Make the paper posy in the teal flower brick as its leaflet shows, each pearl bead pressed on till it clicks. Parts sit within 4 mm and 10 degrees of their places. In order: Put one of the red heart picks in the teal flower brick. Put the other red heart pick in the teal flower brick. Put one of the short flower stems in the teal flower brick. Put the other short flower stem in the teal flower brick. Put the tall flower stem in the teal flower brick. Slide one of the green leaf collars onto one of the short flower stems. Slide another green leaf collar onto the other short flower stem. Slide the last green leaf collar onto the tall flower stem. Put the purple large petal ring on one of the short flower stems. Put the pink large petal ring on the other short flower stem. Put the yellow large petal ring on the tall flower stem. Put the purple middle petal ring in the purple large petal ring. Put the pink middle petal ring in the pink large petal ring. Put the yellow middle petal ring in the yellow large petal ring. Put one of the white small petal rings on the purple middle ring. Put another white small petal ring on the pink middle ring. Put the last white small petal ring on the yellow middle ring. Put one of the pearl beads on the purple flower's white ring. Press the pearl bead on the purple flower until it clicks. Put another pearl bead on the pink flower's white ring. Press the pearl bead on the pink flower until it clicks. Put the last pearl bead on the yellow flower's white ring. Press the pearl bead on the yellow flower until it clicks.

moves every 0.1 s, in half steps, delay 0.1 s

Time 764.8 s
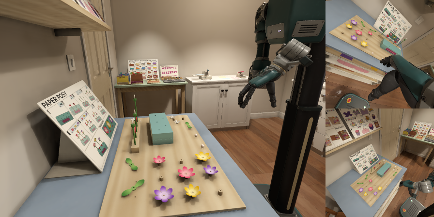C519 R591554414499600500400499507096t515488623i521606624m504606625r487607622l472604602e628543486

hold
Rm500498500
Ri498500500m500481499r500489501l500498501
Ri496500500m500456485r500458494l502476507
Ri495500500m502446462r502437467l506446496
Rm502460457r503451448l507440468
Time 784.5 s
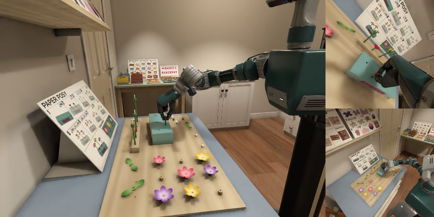C519 R499574438493598520401495490000t515538624i516554626m506545564r490542557l479541552e557546506

Rt500498500i500502500
Rt500498500i499503500
Rt500495500i499507500m500500502r500499501l500500501
Rt500495500i499507500m500498504r500499502
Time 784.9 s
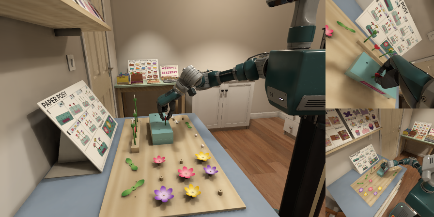C519 R499574438493598520401495490001t515535624i516558626m506545565r490542557l478541552e557546506

Rm500499504r500497504l500498505
Rm500498504r500499506
Rm500499504l500500503
Rr500501503l500500503
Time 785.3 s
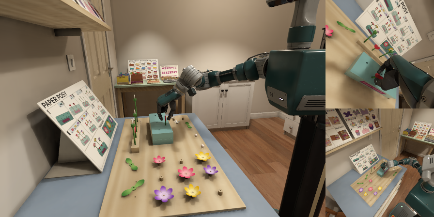C519 R499574438493598520401495490006t515532624i515563626m506542570r490540563l478539557e557546506

Rm500500502r500500502
Rm500500502r500500502
Rm500501502l501500501
hold
Rm500501501
R501496498
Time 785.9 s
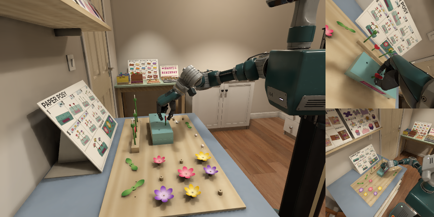C519 R499574438493598520401495490006t515532624i515563626m507543574r490541566l479539560e557546506

R501482498
R499466497t500499500
R489452491
R473450486
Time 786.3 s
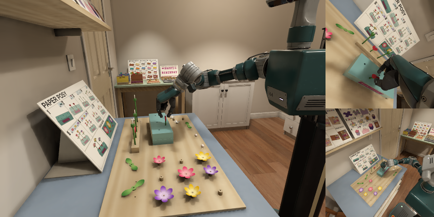C519 R498568437493598520401495490007t515531624i515563626m507543574r490541566l479539560e555544505

R444464473501500498500e464472459
R418486462500500496500e459478447
R405506457
R406522458501500498500
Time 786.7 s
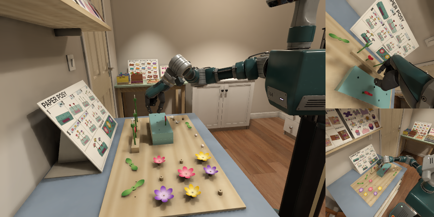C519 R482564430496598520401498490007t515531624i515563626m507543574r490541566l479539560e547539494

R419528463501500498500
R434530470
R452528478500500500500
R470526484
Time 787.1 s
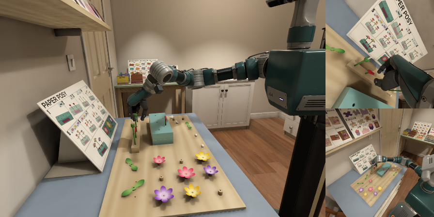C519 R469569424498598521400500490007t515531624i515563626m507543574r490541566l479539560e542540485

R486516492500500500500
hold
hold
hold
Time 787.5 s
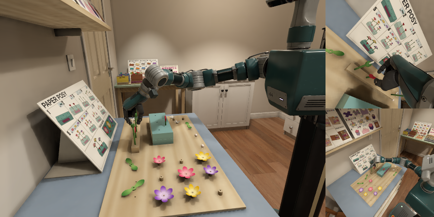C519 R466572423498598520400500490007t515531624i515563626m507543574r490541566l479539560e541540481

R501516498502498501500
R502532497
R504536498
R504528498499500502500
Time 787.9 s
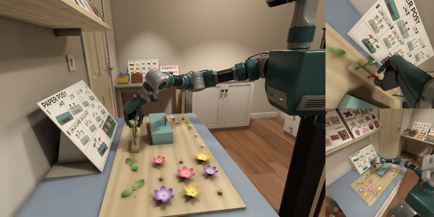C519 R466577423498598521401500489007t515531624i515563626m507543574r490541566l479539560e542543481

R503518499
R501510498
R501504498
hold
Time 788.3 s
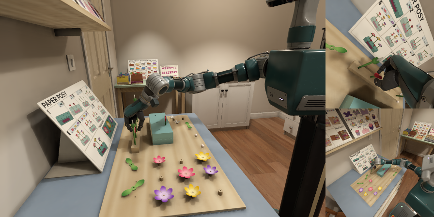C519 R466580423497598521401499489007t515531624i515563626m507543574r490541566l479539560e543545481

Rt500503500i501495500
Rt500505500i501493500
Rt500505500i501493500
Rt500505500i501493500
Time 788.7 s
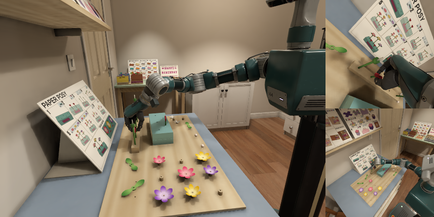C519 R466580423497598521401499489000t515535624i516557626m507543574r490541566l479539560e543545481

Rt500504500i501494499
Rt500504500
Rt500502499i500496499
Rt501506498i501493498m500500499r500500498l500500499
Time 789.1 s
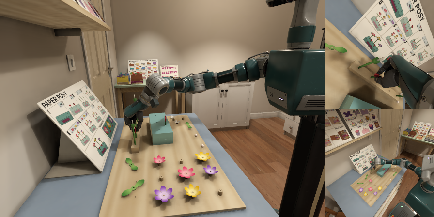C519 R466580423497598521401499489000t515537625i517553626m507543574r490541566l479539560e543545481

Rt501507497i501491497m500500497r500500497l500500497
Rt501508497
Rm500500497r500500497l501500497
Rm500500497r500500497
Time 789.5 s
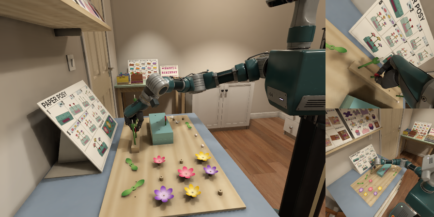C519 R466580423497598521401499489000t515537624i517552626m507543571r490541563l479539557e543545481

Rm500500497r500500497l501501498
R502496497m500500497r500500497l500500498
R502484497e496486500
R501468498m500500497r500501498l500501498
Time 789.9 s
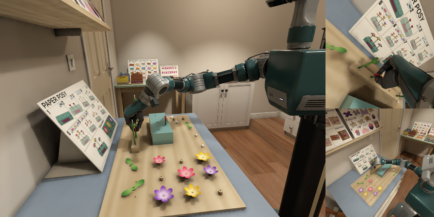C519 R466579423497598521401499489000t515537624i516552626m507543567r490540559l479539554e542544481

R503456499
R504450500
R513448510m500501499r499501499
R522446525
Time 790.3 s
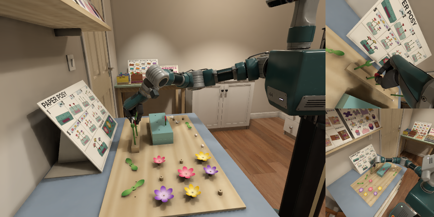C519 R467569424497598521401499489000t515537624i517552626m507544565r490542558l479541552e542539482

R542452546500498500500
R557460565
R566470577501498498500e539490582
R569480579
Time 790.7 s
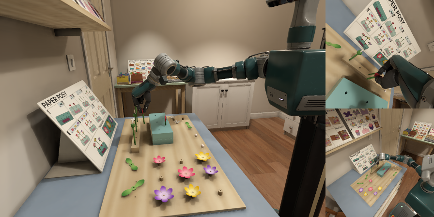C519 R475561435496598520401499488000t515538624i517552626m507544564r490542558l479541552e545538492

R569490579
R567498575501498498500
R560504567
R551508554
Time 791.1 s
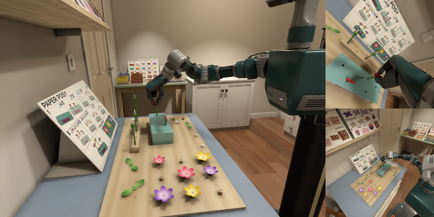C519 R489559451496598521401499487000t515538624i516552626m507544564r490542558l479541552e557537509

R536512541499498497500
R524512526
R514510511
R506502501
